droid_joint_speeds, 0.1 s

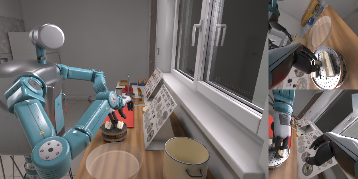R joints 51 57 -39 128 61 -48 14, 499 -139 212, 30 31 -90, 63 65 44, 40, tips 15 19 124, 21 74 125, 4 75 125. L joints 86 26 -91 119 48 -58 19, 437 -27 108, 27 6 -96, -23 97 -1, 17, tips 15 -30 124, 21 -62 125, 4 -62 126. Torso joints 241. Base. Camera 341 -912 573, 23 93 -29, 97 -24 1

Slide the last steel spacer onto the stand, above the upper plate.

[0.00, 0.00, 0.00, 0.00, 0.00, 0.00, 0.00, 0.58, 0.000, 0.000, 0.000, 0.000, 0.000, 0.000, 0.000, 0.000, 0.000, 0.00, 0.00, 0.00, 0.00, 0.00, 0.00, 0.00, 0.98, 0.000, 0.000, 0.000, 0.000, 0.000, 0.000, 0.000, 0.000, 0.000, 0.000, 0.000, 0.000, 0.00]
